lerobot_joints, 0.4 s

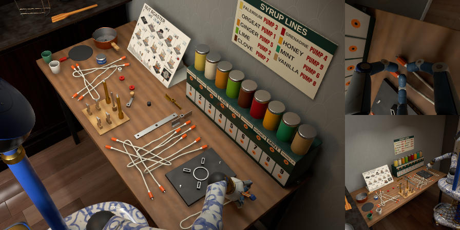R joints 65 63 73 113 74 -47 69, 612 -124 34, 56 -9 -82, -81 13 -57, 21, tips 0 -18 132, 16 9 133, -16 9 133. Torso joints 514. Base. Camera -20 -502 1324, 38 53 -76, 81 -59 0
{"j1.pos": 65.4, "j2.pos": 63.5, "j3.pos": 72.9, "j4.pos": 113.1, "j5.pos": 74.3, "j6.pos": -46.8, "j7.pos": 68.8, "grip.pos": 15, "thumb_x.pos": 0.0, "thumb_y.pos": -18.4, "thumb_z.pos": 132.2, "index_x.pos": 15.9, "index_y.pos": 9.2, "index_z.pos": 132.9, "middle_x.pos": -16.0, "middle_y.pos": 9.1, "middle_z.pos": 132.6, "t1.pos": 513.8, "forward.pos": 0.0, "left.pos": 0.0, "turn_left.pos": 0.0}

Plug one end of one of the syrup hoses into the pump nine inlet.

{"j1.pos": 63.3, "j2.pos": 66.6, "j3.pos": 69.5, "j4.pos": 111.3, "j5.pos": 69.4, "j6.pos": -45.5, "j7.pos": 70.5, "grip.pos": 15, "thumb_x.pos": 0.0, "thumb_y.pos": -19.0, "thumb_z.pos": 132.7, "index_x.pos": 16.0, "index_y.pos": 9.4, "index_z.pos": 133.1, "middle_x.pos": -16.5, "middle_y.pos": 9.4, "middle_z.pos": 132.5, "t1.pos": 513.8, "forward.pos": 0.0, "left.pos": 0.0, "turn_left.pos": 0.0}
